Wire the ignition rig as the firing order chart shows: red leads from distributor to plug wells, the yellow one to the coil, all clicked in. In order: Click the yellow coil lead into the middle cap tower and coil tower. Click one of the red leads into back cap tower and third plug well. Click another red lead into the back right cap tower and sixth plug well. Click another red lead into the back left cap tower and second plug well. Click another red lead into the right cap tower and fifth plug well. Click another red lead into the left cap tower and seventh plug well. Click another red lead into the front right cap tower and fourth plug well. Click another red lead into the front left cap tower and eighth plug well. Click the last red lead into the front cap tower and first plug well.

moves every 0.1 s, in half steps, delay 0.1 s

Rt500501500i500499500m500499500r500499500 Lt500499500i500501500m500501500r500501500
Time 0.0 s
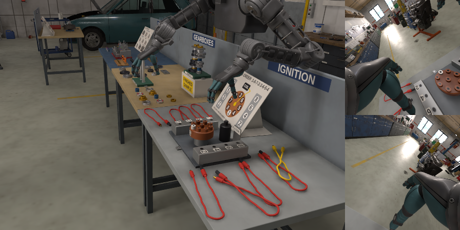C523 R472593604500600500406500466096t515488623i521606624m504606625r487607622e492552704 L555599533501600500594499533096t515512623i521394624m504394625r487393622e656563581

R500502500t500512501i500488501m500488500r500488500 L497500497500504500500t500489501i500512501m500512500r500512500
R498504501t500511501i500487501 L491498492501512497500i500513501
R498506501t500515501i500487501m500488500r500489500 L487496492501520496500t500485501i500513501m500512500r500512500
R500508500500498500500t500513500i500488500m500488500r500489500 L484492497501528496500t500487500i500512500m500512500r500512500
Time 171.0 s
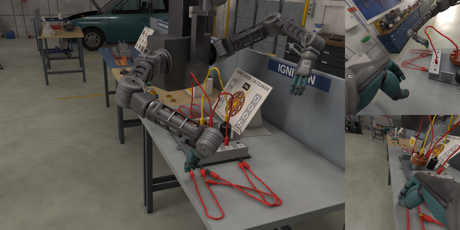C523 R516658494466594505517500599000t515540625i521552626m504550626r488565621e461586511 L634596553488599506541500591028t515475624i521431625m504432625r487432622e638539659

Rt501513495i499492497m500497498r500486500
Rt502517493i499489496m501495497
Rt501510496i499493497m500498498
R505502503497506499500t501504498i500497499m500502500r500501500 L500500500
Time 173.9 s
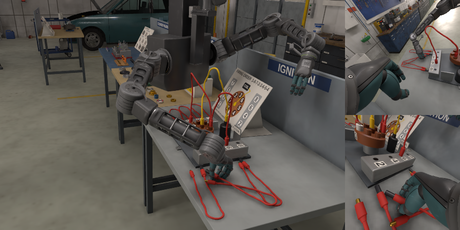C523 R549670500489599513573499568028t515525624i521568625m504568624r488568621e463593511 L635596553488599506541500591028t515475624i521431625m504432625r487432622e638539659

hold
Rm500501502
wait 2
Rt500505500i500495500m499497501r499496500
R496508499
Rt500505500i500495500r500496500
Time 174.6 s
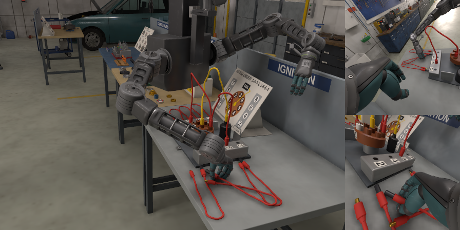C523 R549670500489599513573499568024t515527624i521566625m504566624r487566621e463593511 L635596553488599506541500591028t515475624i521431625m504432625r487432622e638539659

Rt500504500i500495500m500497501r500496500
Rt500504500i500495500m500497501r500496500
Rt500499500i500495500m500497501r500496500
Ri500500499m500497501r500496500
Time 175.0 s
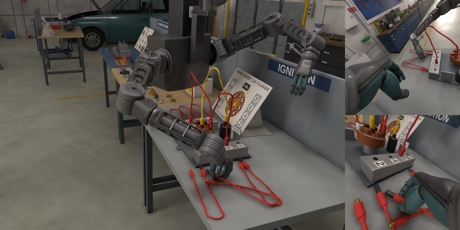C523 R549670500489599513573499568017t515530625i521561626m504563624r487561621e463593511 L635596553488599506541500591028t515475624i521431625m504432625r487432622e638539659

Rm500497501r500496500
Ri500502500m500497501r500496500
Rt501503500i499500500m500502501r500498500
Rt501511497i500495499m500499500
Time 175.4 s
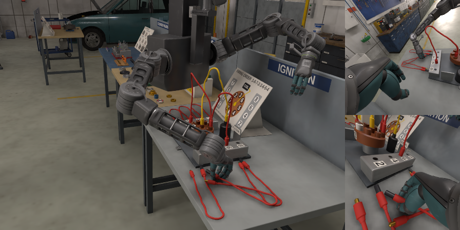C523 R549670500489599513573499568018t515528625i521562625m504560625r487557621e463593511 L635596553488599506541500591028t515475624i521431625m504432625r487432622e638539659

Rt502519494i499490497m500498499
Rt502523492i500487496m500495498
hold
hold
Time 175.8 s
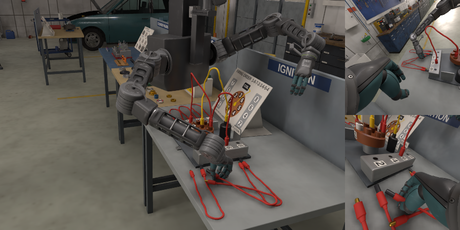C523 R549670500489599513573499568012t515534623i521560625m504561624r487556621e463593511 L635596553488599506541500591028t515475624i521431625m504432625r487432622e638539659

Rm500495499
Rt502519493i499488496m500495499r500499501
Rt502519493
hold
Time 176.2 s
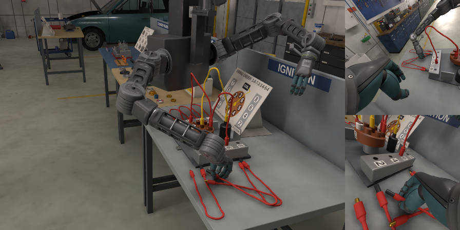C523 R549670500489599513573499568010t515535623i521559625m504560624r487556621e463593511 L635596553488599506541500591028t515475624i521431625m504432625r487432622e638539659

hold
R499496503501502502500t502520492i499487495m500494498r500499500
R501476504501506502500
R518458509501514502500
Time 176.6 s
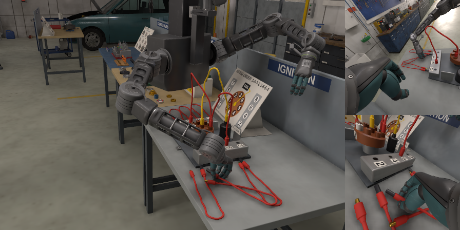C523 R549668501489599513574500567009t515535623i521559625m503559624r487556622e462592511 L635596553488599506541500591028t515475624i521431625m504432625r487432622e638539659

R538452515500524500500t501514496i499491497m501496499r500498500
R556472522500530500500e507482496
R557506526500532500500
R547532522500526500500i500490497
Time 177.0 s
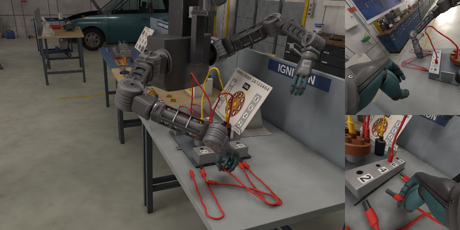C523 R558663504491599514585500552010t515534624i521559625m504559625r487556622e463589510 L635596553488599506541500591028t515475624i521431625m504432625r487432622e638539659

R528546514502516499500t501516495i500489497r501498499
R512540504t501515495i500490497
R503522501500502500500t501516495m500495499
Ri499490497r500498500
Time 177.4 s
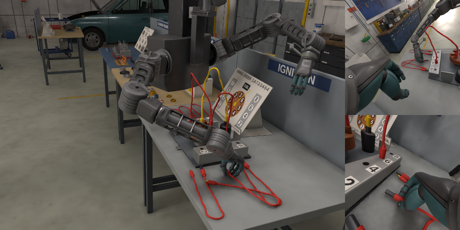C523 R562670506492598516589500546010t516534624i522559626m504558624r488554621e466592510 L635596553488599506541500591028t515475624i521431625m504432625r487432622e638539659

Rt501519494i499489496m500495499
Rt502521492i499487495m500495498
Rt502522492i499487495m500495498
Rt501515495i499493497m500499499r500503500
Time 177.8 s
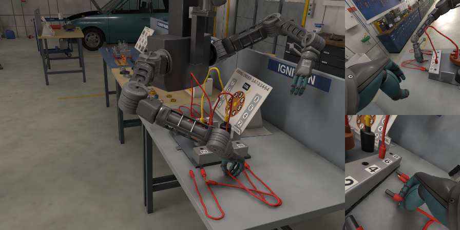C523 R562670506492598516589500546009t516534624i522558625m504558625r488554622e466592510 L635596553488599506541500591028t515475624i521431625m504432625r487432622e638539659

Rt500501498i499504499m500506500r500508500
Rt499491500i500511500m500510501r499512500
R497504499500500500500t499489500i500511500m500511501r500511501
Rt499489501i500509501m500511502r500509500
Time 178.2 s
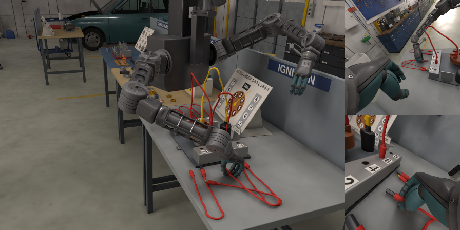C523 R562670506492599515589500546023t515528624i521567625m504564624r487563621e466592510 L635596553488599506541500591028t515475624i521431625m504432625r487432622e638539659

Rt500495500i500503500m500510501r501510500
Rt500499500m500508502r500511500
Rm500508502r500506500
hold
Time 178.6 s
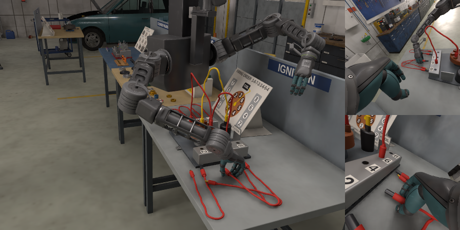C523 R562670506493599515589500546032t515523624i521570625m504570624r488573621e466592510 L635596553488599506541500591028t515475624i521431625m504432625r487432622e638539659

R501502502m499506502r500500501
R501498502r500498501
R501490502m499505502r500497500
R498478501m500503502
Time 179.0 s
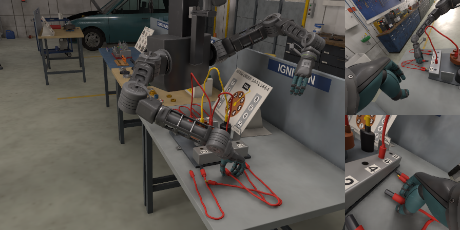C523 R562669506492598515589500546034t515523624i521570625m503575626r488572622e466592510 L635596553488599506541500591028t515475624i521431625m504432625r487432622e638539659

R498464501m500498500
R499454498m501495499
R500454500m500495499
R500470500
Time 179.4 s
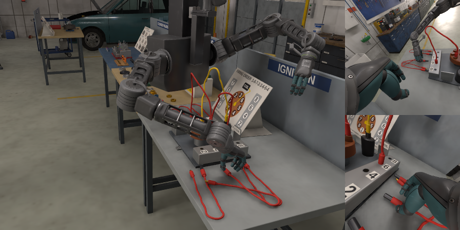C523 R562660506492599515589500546032t515523624i521570625m504571626r488571621e464589510 L635596553488599506541500591028t515475624i521431625m504432625r487432622e638539659

hold
hold
hold
R495502497500494500500t500503500i500497500m500497500r500497500
R490504495501488502500t500505499m500498499
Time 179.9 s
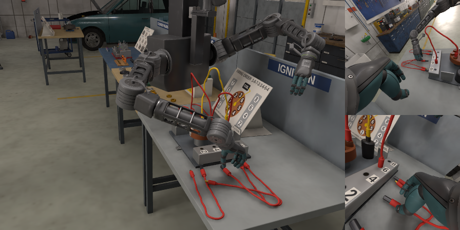C523 R562660506492598515589500546032t515523624i521570625m504570626r488571621e464588510 L635596553488599506541500591028t515475624i521431625m504432625r487432622e638539659

R485504492501480502500t500503500m500497500
R484502489501472502500t501506499i500497499m500497499
R482500483501466504500t500498500i500501500m501500500
R483500480501464504500t500505499i500496499m500498499
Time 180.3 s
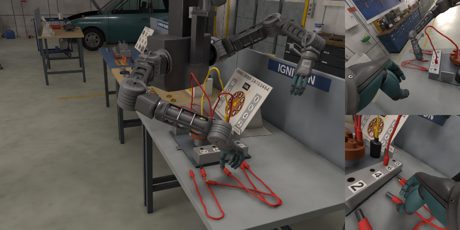C523 R559660504489598514581501559023t515529624i521566625m504566625r488568621e467589510 L635596553488599506541500591028t515475624i521431625m504432625r487432622e638539659

R482500478501464504500t500497501i500502501m500501501
R480498477502464506500t500504500i500499500m500499500
R480496477502464506500t500497501i500502501m500501501
R482496476502462506500
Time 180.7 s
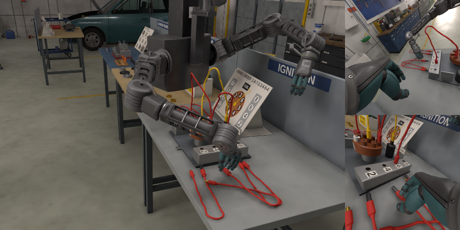C523 R554660499482598512563502578022t515529624i521566625m504567625r488568621e474590510 L635596553488599506541500591028t515475624i521431625m504432625r487432622e638539659

R482498476502462506500
R481500475502464506500
R481502475504464505500
R481502475504464505500
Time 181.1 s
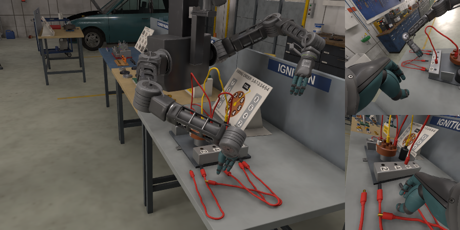C523 R550660494477597508541502591025t515527624i521567626m504567626r488568621e483590510 L635596553488599506541500591028t515475624i521431625m504432625r487432622e638539659

R482504478504466505500
R486506482504470505500
R489510487502476506500
R493512492501484504500
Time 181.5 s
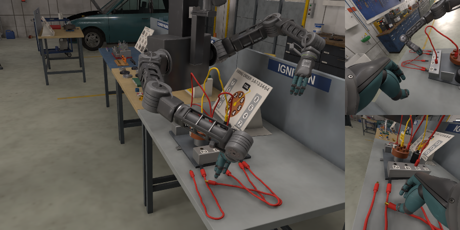C523 R547660490472596505519500598026t515527624i521567626m504567626r488568621e491592511 L635596553488599506541500591028t515475624i521431625m504432625r487432622e638539659

R494508496501490502500
hold
R500500500
hold
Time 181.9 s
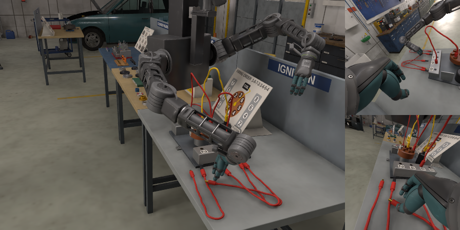C523 R546662489471596504513500599026t515527624i521567626m504567626r488568621e492592512 L635596553488599506541500591028t515475624i521431625m504432625r487432622e638539659

hold
hold
R496516499498510494500
R493532498499518490500
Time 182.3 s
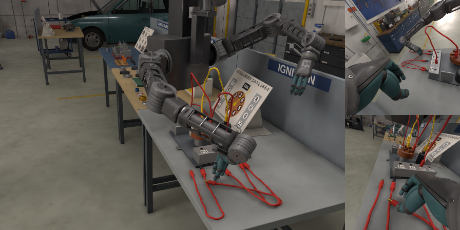C523 R546662489471596504513500599026t515527624i521567626m504567626r488568621e491592511 L635596553488599506541500591028t515475624i521431625m504432625r487432622e638539659

R487540500499514492500
R492534502
R496526501
R498518501
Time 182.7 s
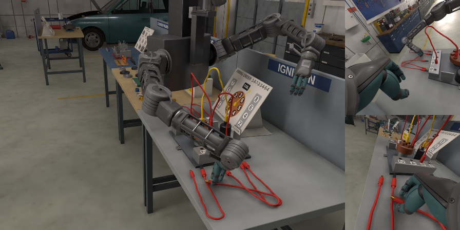C523 R545669489476597505521500598026t515527624i521567626m504567626r488568621e488595511 L635596553488599506541500591028t515475624i521431625m504432625r487432622e638539659

R496512499
Rr499500501
hold
hold
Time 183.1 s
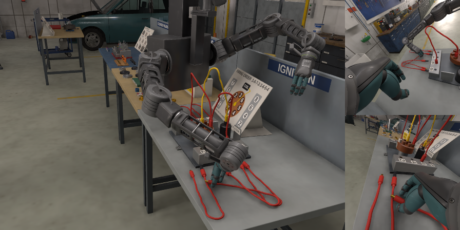C523 R545669489477597506521499598026t515527624i521567626m504567625r488568621e488595511 L635596553488599506541500591028t515475624i521431625m504432625r487432622e638539659

Rt500505500i500494500m500496501r500496501
R496508501m500496500
Rt500505500i500494500m500495500r500496500
Rt500505500i500494500m500495500r500495500
Rt500505500i500494500m500495500
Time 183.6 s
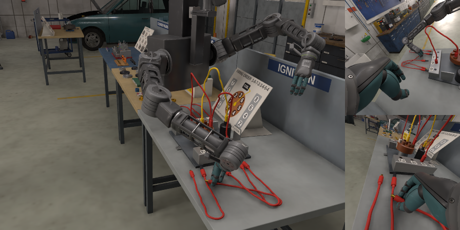C523 R545669490477597506521499598016t515532625i521561626m504562625r488565621e487595511 L635596553488599506541500591028t515475624i521431625m504432625r487432622e638539659

Rt500500499i500499499m500496500r499496500
Rt500500499m500498500r499496500
R496508499t501511497i500493498r500491500
R496500499t502520494i499488497m500498499r500493501
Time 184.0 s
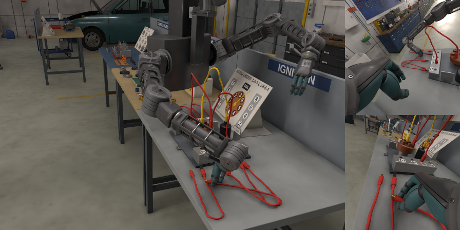C523 R545669490477597506521499598013t515531624i521560625m504559625r487560621e487595511 L635596553488599506541500591028t515475624i521431625m504432625r487432622e638539659

R496494499t502526491i499484495m500495498r500496501
R496494499t502524491m500494497r500498500
Rt502516495i499488496m500496498
R502498499r500497499
